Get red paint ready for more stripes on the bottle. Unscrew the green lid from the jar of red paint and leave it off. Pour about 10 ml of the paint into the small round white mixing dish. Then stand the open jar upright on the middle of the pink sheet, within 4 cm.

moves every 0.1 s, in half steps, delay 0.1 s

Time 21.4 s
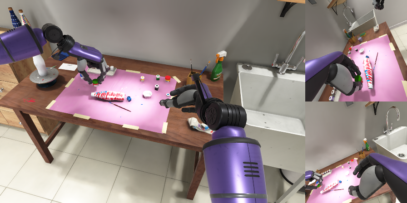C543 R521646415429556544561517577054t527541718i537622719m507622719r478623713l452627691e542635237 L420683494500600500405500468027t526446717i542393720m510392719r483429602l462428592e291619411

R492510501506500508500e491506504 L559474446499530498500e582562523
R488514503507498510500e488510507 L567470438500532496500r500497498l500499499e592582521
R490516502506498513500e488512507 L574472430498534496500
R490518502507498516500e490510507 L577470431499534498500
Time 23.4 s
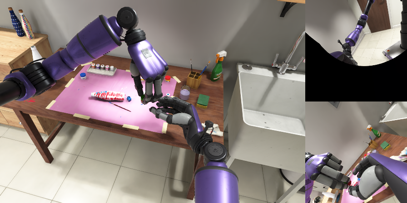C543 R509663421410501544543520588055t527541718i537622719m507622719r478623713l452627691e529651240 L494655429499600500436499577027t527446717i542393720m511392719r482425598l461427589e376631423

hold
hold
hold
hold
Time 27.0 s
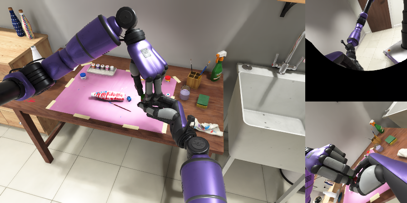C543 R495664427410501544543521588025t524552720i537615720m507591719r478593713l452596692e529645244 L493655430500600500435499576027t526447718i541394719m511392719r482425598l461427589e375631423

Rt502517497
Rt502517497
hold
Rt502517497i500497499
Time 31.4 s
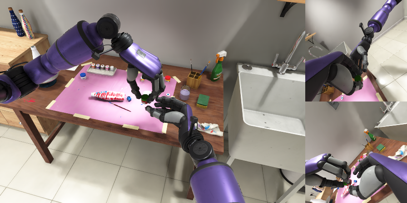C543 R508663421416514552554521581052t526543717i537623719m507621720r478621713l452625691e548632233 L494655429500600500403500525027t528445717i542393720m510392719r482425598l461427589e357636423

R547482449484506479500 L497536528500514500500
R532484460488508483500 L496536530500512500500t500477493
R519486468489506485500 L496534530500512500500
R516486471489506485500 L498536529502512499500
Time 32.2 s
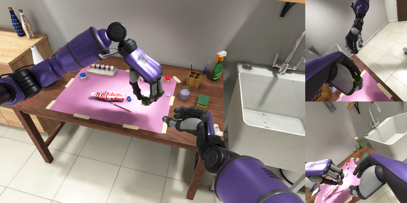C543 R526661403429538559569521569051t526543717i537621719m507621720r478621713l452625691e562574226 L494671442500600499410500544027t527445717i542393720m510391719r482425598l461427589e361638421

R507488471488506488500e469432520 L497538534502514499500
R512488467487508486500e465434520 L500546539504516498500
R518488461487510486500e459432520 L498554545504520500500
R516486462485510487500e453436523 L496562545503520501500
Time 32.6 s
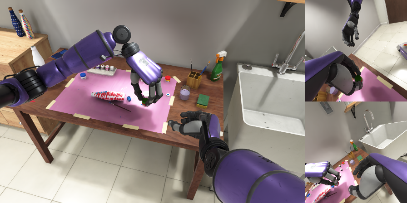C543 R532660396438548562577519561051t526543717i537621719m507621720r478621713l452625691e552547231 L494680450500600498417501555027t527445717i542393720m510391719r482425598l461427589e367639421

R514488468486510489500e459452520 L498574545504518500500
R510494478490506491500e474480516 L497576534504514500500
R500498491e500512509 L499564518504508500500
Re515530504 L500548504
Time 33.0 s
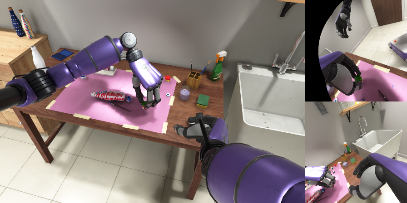C543 R537658388448557564584517552051t526543717i537621719m507621720r478621713l452625691e540529234 L493696460500600497426502568027t527445717i542393720m510391719r482425598l461427589e377638419

R494496501499498498500 L499532498
R495496498 L497522497
L497516499
L497514499
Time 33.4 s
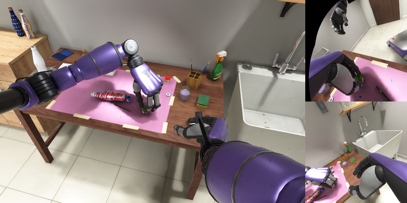C543 R537658388448558563583517553051t526543717i537621719m507621720r478621713l452625691e538528235 L494705461500600499427501568027t527445717i542393720m510391719r482425598l461427589e379641418

L497516499t500478493
L497518499
hold
Lt502478494
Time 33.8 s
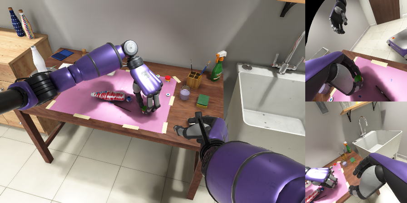C543 R537658388448558563583517553051t526543717i537621719m507621720r478621713l452625691e538529235 L494706461500600500427500568027t527445717i542393719m510392718r482425598l461427589e378641418

hold
hold
hold
hold
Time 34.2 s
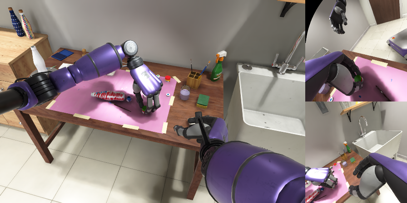C543 R537658388448558563583517553051t526543717i537621719m507621720r478621713l452625691e538529235 L494706461500600500427500568027t527446717i542393719m510392718r482425598l461427589e378641418

R497500503
hold
hold
hold
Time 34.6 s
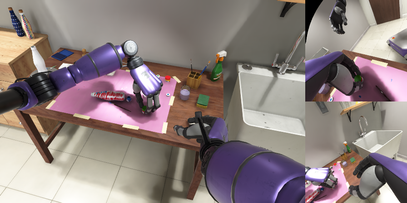C543 R537659388448558563583517553051t526543717i537621719m507621720r478621713l452625691e538529235 L494706461500600500427500568027t527446717i542393719m510392718r482425598l461427589e378641418

L497518499501472502500
L497518499501444502500
L495518498502432499500
L495518498501432497500
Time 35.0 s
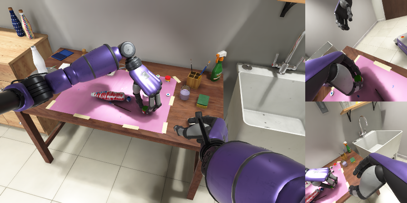C543 R537659388448558563583517553051t526543717i537621719m507621720r478621713l452625691e539529235 L494706461499600500414499552027t527446717i542393719m510392718r482425598l461427589e370645417

L495518498498434496500e450546476
L497518497498434496500e481572456
L497518497499434498500e511594436
L497518499500434500500e525584439
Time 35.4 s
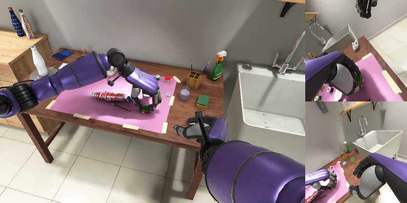C543 R537659388448558563583517553051t526543717i537621719m507621720r478621713l452625691e539529235 L494706461500600500400500501027t527446717i542394719m510392718r482425598l461427589e354655413

L499518498502432504500e530558454
L499518498502432505500e539542465
L499518498501430506500e555538465
L499518498500426504500e574538461
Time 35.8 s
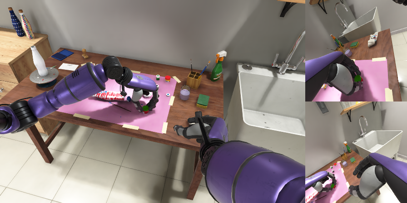C543 R537659388448558563583517553051t526543717i537621719m507621720r478621713l452625691e539529235 L494706461502600500414502449027t527446717i542393719m510392718r482425598l461427589e354669402

L499518498501422506500
L501518497501414508500
L501518497500408509500
L502518499500404509500
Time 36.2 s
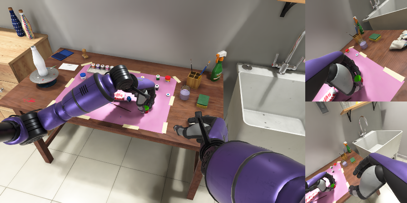C543 R537658388448558563583517553051t526543717i537621719m507621720r478621713l452625691e539529235 L494706461504600499461501408027t527446717i542394719m510392718r482425598l461427589e369677392

L502516499500406509500e657482464
L503516497500418511500e643468472
L503516497500434511500e619464478
L500508496500464509500
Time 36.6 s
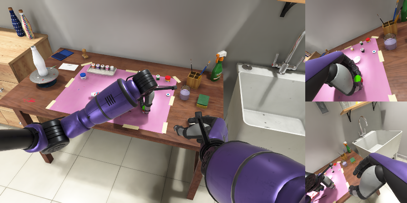C543 R537659388448558563583517553051t526543717i537621719m507621720r478621713l452625691e538529235 L495706462504600500530499405027t526447717i541394719m510393718r482425598l461427589e396677384

L498500496
L497500499
hold
L499502498500500500500
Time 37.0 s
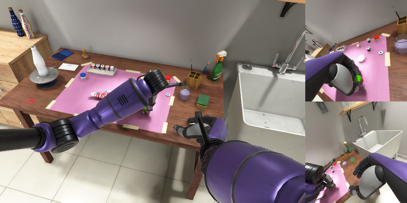C543 R537659389448558563583517553051t526543717i537621719m507621720r478621713l452625691e538529235 L495705461500600500545500411027t526446717i541394719m510392718r482425598l461427589e404674383

hold
Lt502483495i499509497m500507497
Lt500494499i500503499m500503499
Lt500501500i500499500m500499500l500500501
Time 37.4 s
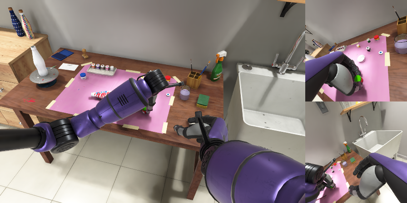C543 R537659389448558563583517553051t526543717i537621719m507621720r478621713l452625691e538529235 L495705461500600500545500411027t526446717i542394719m510392719r482425598l461427589e404674383

Lt500502500i499498500m500498500l500500501
Lt500503500i499497500m500497500l501500500
Lt500504500i500496500m500496500l501500500
Lt500507500i500489500m500491500r500503507l502503506
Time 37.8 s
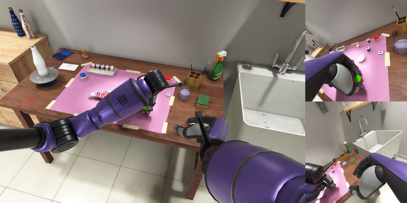C543 R537659389448558563583517553051t526543717i537621719m507621720r478621713l452625691e538529235 L495705461500600500545500411032t526449717i541391719m510390719r482425598l461427590e404674383

L497498499t500505500i500491500m501493500r500502506l501501506
Li500494500r500503512l501502506
Lt501500500i500499500l502504506
L499498498500504500500r500500506l502504506
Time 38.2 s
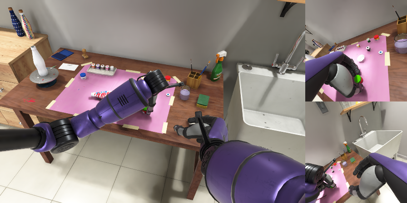C543 R537659389448558563583517553051t526543717i537621719m507621720r478621713l452625691e538529235 L495706461500600500545500411047t526455717i541381719m511382719r482428605l461429595e404674383

L497496499500526500500r500500504l501501507
L497494497500552500500r500500504l501500503
L495492498499574498500l501500503
L495492498499586498500r500501502l501500501e396508537
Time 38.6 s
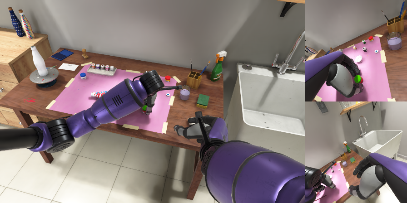C543 R537659389448558563583517553051t526543717i537621719m507621720r478621713l452625691e538529235 L495705461499600500526501403047t527455717i541381719m511381719r482429613l462432603e397676385

L494492501498590496500r500501502e390496542
L494492501496590495500e396486541
L494490501497590493500
L496492500497586493500
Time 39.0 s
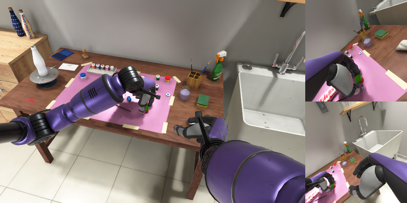C543 R537659389448558563583517553051t526543717i537621719m507621720r478621713l452625691e538529235 L494705461496600501458499409047t527455717i541381719m511381719r483430616l463432604e372675394

L496494500497578493500
L496494502496572491500
L496494502496570491500
L497492503497566493500
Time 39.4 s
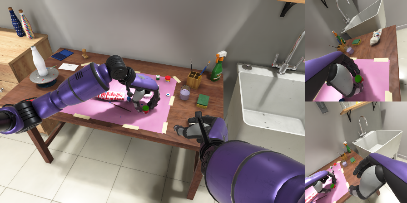C543 R537659389448558563583517553051t526543717i537621719m507621720r478621713l452625691e538529235 L494704461496600501412497453047t527455717i541381719m511381719r483430616l463432604e358667404

L496494502497564493500
L498496501498564495500e542462525
L498496501498564495500
L498494501498562496500
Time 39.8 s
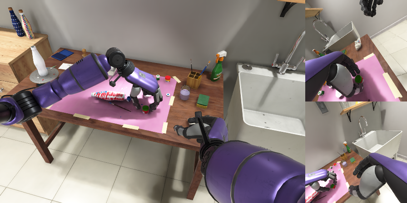C543 R537659389449558563583517553051t526543717i537621719m507621720r478621713l452625691e538529235 L494704461498600501400498506047t527455717i541381719m511381719r483430616l463432604e359658410

L497494499499560498500
L499496498497554499500
L501496497497532499500
L499496498
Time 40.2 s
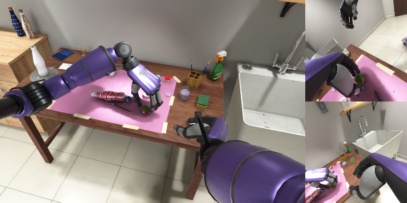C543 R537659389449558563583517553051t526543717i537621719m507621720r478621713l452625691e538529236 L494704461501600500414500551047t527455717i541381719m511381719r483430616l463432604e372650414

L497496499501498502500
hold
Lt500497500i500504500m500503500
Lt500496500i500505500m500504500
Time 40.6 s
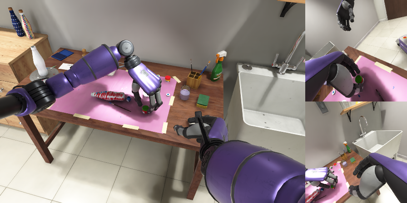C543 R537659389448558563583517553051t526543717i537621719m507621720r478621713l452625691e538529235 L494703462500600500416500555047t527455717i541381719m511381719r483430616l463432604e374648415

Lt500496500i500505500
Lt500496500i500505500m500504500
Li500505500m500504500
Lt499497500i500505500m500504500
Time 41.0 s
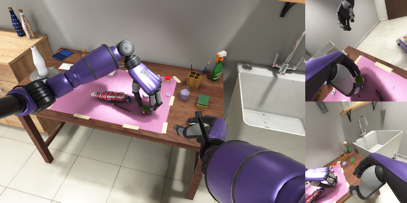C543 R537659389448558563583517553051t526543717i537621719m507621720r478621713l452625691e538529235 L494703462500600500416500555038t527450717i541387719m511386719r483430616l463432604e374648415

Lt499497500i500505500m500504500
Lt500496500i500505500m500504500
Lt500501500i500501500m500504500
Lt500497499i500502499m500501500r500500499
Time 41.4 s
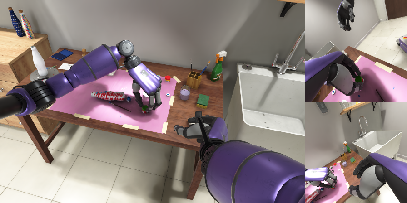C543 R537659389448558563583517553051t526543717i537621719m507621720r478621713l452625691e538529235 L494703462500600500416500555030t526448718i542393720m511390719r483430616l463432604e374648415

Lt501487497i499506498m500504498r500499496l500499497
Lt502478494i498510497m499507497r500500495l501499495
L498500496t502484496i499507498m499506497r500500495
L498510496t501485496i499508498m499507498r500500495l502499496
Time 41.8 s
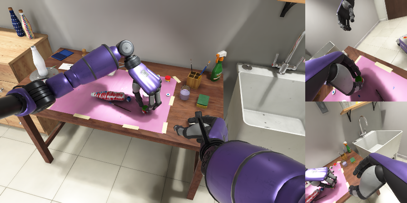C543 R537659389448558563583517553051t526543717i537621719m507621720r478621713l452625691e538529235 L494703462500600500416500555027t526445717i542394719m511392719r483429612l463431601e374648415

L499518498500496500500t502484496i499509497m500508497r500499495l501499496
L497518499500474500500t502481495i498510497r500499495l501499496
L497518499500450500500t502479494i498511497m500509497r500499495l500499496
L495518498500436500500t502477494r499499495l500499496
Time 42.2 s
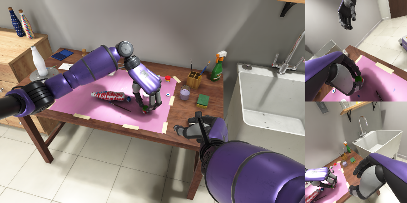C543 R537659388448558563583517553051t526543717i537621719m507621720r478621713l452625691e538529235 L494704461500600500412500547026t526445717i542394719m511392718r483429607l463430596e372650414

L495516498502430499500r499499495l500499496e465562461
L497518497501430497500t503478494r499499496l500499496e499586437
L495518498499432498500m500510496r500498497l500499497e514580437
L496518500501432502500e517556453
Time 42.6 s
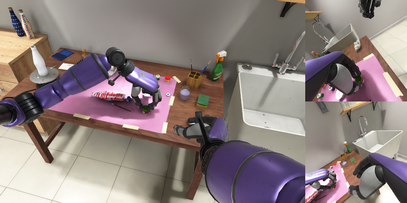C543 R537659388448558563583517553051t526543717i537621719m507621720r478621713l452625691e539529235 L494704461501600500400501496026t525445717i542394719m511392719r483428601l462428591e360663406

L497518499502430504500r500498498l500499499e524542461
L497518497502426504500r499498498e541540460
L497518497501424506500
L498518496501420506500
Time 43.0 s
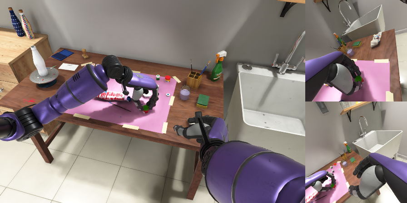C543 R537659388448558563583517553051t526543717i537621719m507621720r478621713l452625691e539529235 L494704462503600499418502443026t526445717i542394719m511392719r483426598l461427589e361675396

L498518496501416506500
L499518494501414508500
L500518496500412509500
L500518496500410509500
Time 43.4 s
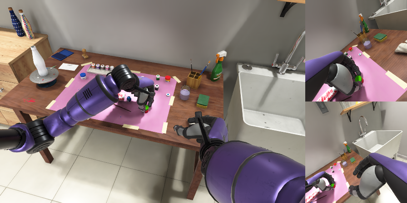C543 R537659388448558563583517553051t526543717i537621719m507621720r478621713l452625691e538529235 L494704462504600499471501404026t525444717i543394719m511391719r482426598l461427589e377682386

L499516494500414509500
L499516494499426512500e623460481
L499514494499448512500e594458491
L500508496500476509500
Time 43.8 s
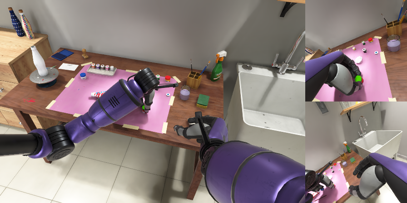C543 R537659388448558563583517553051t526543717i537621719m507621720r478621713l452625691e538529235 L494704462504600500535499406026t525445717i543394719m511391718r482426598l461427589e402679378

L498498495500494504500
L497488497
L497474499
L497458499t502484495i498509497m499507497r500498499
